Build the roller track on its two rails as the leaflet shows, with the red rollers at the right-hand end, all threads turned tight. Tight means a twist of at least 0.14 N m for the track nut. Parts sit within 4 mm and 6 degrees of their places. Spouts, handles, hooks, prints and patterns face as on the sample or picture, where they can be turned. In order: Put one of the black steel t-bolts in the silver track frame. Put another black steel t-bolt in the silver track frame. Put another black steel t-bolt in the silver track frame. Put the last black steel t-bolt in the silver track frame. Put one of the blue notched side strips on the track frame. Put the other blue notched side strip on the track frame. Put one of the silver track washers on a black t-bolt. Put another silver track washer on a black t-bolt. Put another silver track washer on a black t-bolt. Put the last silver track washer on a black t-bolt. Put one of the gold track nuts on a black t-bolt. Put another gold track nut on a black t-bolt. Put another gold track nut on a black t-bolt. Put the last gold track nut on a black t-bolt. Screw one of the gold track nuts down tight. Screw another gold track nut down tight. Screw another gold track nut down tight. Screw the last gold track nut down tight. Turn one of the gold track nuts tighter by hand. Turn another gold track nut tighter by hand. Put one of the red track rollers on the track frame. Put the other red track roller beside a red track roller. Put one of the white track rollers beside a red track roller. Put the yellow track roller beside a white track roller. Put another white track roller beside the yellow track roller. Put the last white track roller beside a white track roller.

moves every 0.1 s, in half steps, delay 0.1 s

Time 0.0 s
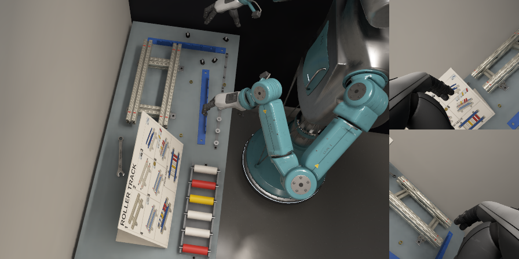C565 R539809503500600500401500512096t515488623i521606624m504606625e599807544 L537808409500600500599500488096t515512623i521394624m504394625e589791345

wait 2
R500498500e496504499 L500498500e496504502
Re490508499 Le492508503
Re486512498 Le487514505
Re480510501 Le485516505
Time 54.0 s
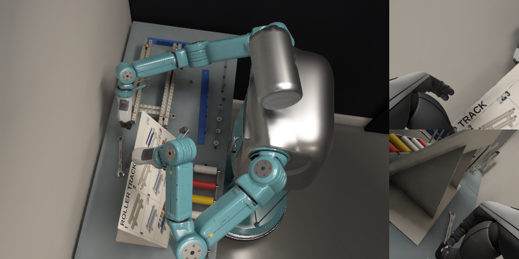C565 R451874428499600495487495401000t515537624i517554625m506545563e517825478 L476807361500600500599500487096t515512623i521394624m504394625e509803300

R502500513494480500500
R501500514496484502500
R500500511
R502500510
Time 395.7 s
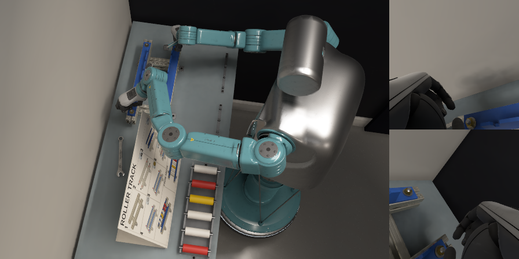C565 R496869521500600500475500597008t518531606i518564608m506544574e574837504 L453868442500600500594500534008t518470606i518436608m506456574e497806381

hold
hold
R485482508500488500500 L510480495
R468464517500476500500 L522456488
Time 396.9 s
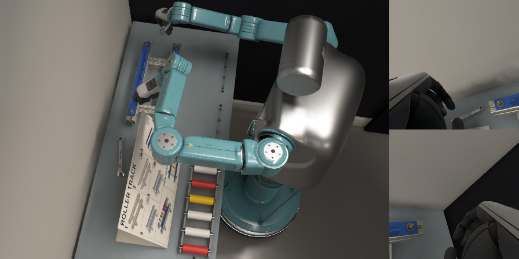C565 R483853528500600499443501582008t517531606i518564608m506543574e567825510 L474832432499600501594501534008t518470606i518436608m506456574e492785368

L531494485e501478493
hold
hold
hold
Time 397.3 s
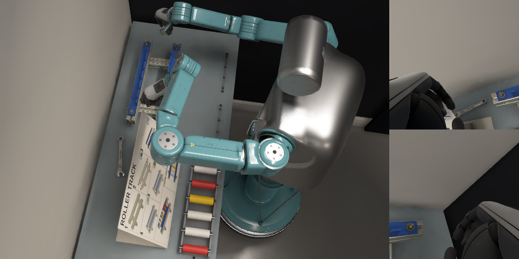C565 R483853528500600499443501582008t517531606i518564608m506543574e567825510 L480831429500600500594500534008t518470606i518436608m506456574e492779366

B500501503
B499505513
B496511526
B494516539
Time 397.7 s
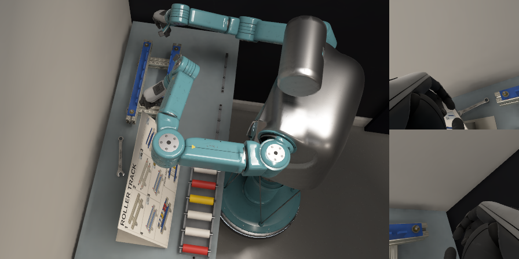C565 R479853523500600499441501581008t517531606i518564608m506543574e566825508 L479831425500600500593500536008t518470606i518436608m506456574e493779363

B493520550
B491524560
B490527567
B489528571
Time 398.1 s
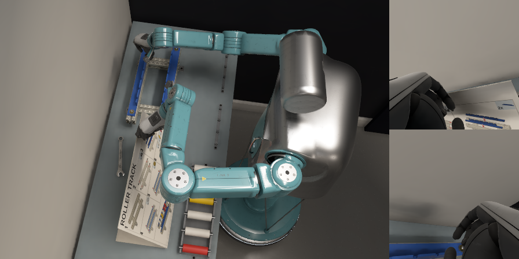C565 R462854490501600499429501570008t517531606i518564608m506543574e551825492 L478831393500600500586500551008t518470606i518436608m506456574e500779337

B489529572
B489529571
B490527568
B491524562
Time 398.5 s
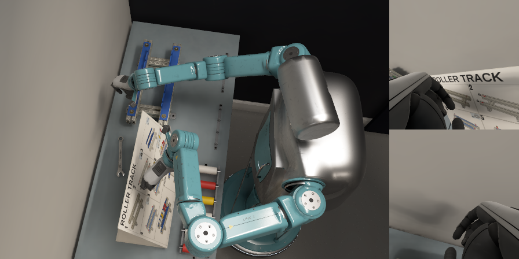C565 R447853442501600500415501552008t517531606i518564608m506543574e533825463 L484831351500600500572500569008t518470606i518436608m506456574e519779302

B492521554
B493517543
B495512530
B498507517
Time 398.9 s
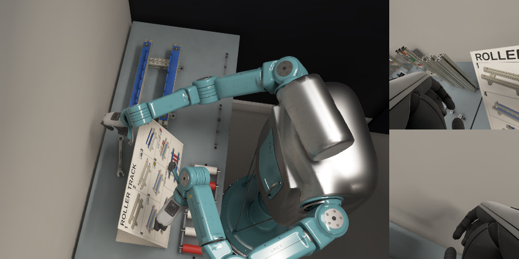C565 R444853407501600500408500539008t517531606i518564608m506543574e525825440 L494831323500600500561500579008t518470606i518436608m506456574e538779278

hold
hold
hold
hold
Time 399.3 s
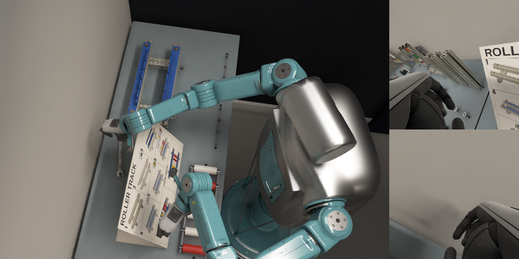C565 R443853404501600500407501537008t517531606i518564608m506543574e524825436 L496831320500600500559500581008t518470606i518436608m506456574e541779274

hold
hold
L500500500
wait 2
R506484520492496503500
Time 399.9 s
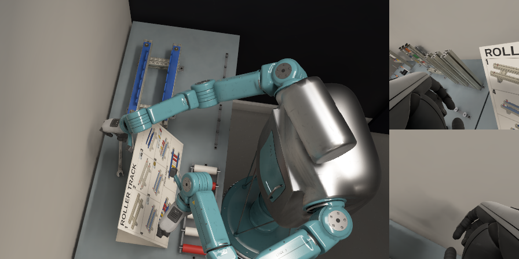C565 R443853404500600500407501537008t517531606i518564608m506543574e524825436 L496831320500600500559500581008t518470606i518436608m506456574e541779274

R511468543483492506500
R517452570475488509500
R522448586468486511500
R525482594462484511500
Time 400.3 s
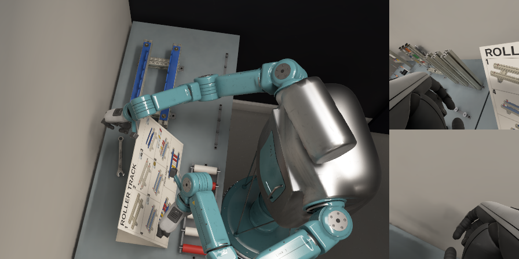C565 R445849409498600491406501533008t517531606i518564608m506543574e527828446 L496831320500600500559500581008t518470606i518436608m506456574e541779274

R526530595461484510500
R522572586465486508500
R517596573471488508500
R515602563475490507500
